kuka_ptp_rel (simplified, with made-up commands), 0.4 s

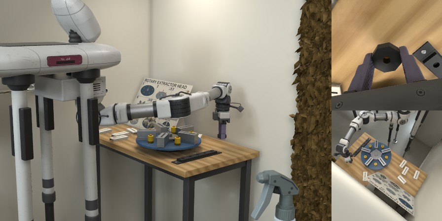R joints 55 97 -88 69 -84 94 -127, 831 -225 65, 1 0 -100, -64 -77 0, 40. Torso joints 590. Base. Camera -824 -1472 595, 70 69 -20, 70 -71 1

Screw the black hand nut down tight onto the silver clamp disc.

PTP_REL {A1 6.97, A2 3.36, A3 4.43, A4 20.01, A5 4.59, A6 1.77, A7 13.90}
GRIP(30.2)
